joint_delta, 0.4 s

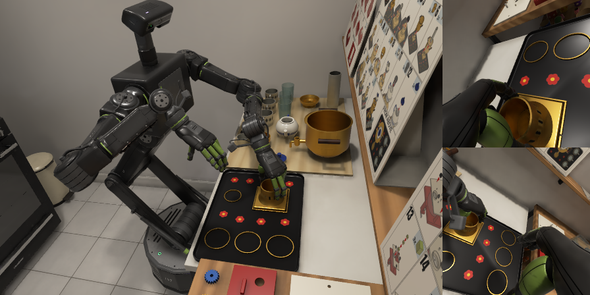R joints 68 78 -42 134 -104 90 -129, 387 -301 259, 0 0 -100, 100 0 0, 96, tips 15 -12 123, 21 106 124, 4 106 125, -13 107 122, -28 104 102. L joints 70 -2 -80 70 45 -63 40, 535 -156 60, 1 0 -100, -81 58 -1, 79, tips 15 0 124, 23 -94 126, 6 -94 125, -10 -41 64, -22 -39 58. Torso joints 375. Base. Camera 806 -960 827, -40 72 -56, 91 41 -12

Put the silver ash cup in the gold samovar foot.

R499501500501499499500500 L540508478516538497518499t500500500i500500500m500500500r500501502l501500502
